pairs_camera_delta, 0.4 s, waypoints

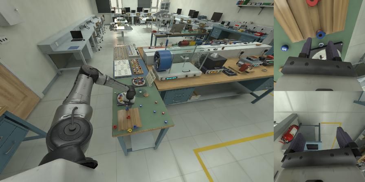R 373 538 -157, 0 71 70, -36 -65 67, 94. L -79 132 849, -18 77 61, -97 -24 2, 44. Base. Head 69 45. Camera 751, 0 -71 -70

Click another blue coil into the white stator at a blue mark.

R: position x=+0 y=+0 z=+0 | L: position x=-1 y=+13 z=+0 rotation rx=-0.2 ry=+0.0 rz=+0.0 | base forward=+0 left=+0 turn_left=+0.0
